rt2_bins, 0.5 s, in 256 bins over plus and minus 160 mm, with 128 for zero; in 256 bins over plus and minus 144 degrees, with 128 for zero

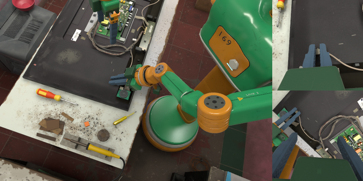R 384 -247 255, 0 0 -100, 0 -100 0, 80. L 400 -160 67, 50 -49 -71, -69 -73 1, 8. Camera 546 140 771, -27 -30 -92, -88 45 11

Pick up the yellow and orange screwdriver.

0 128 129 128 128 128 128 0 128 129 128 128 128 128 198
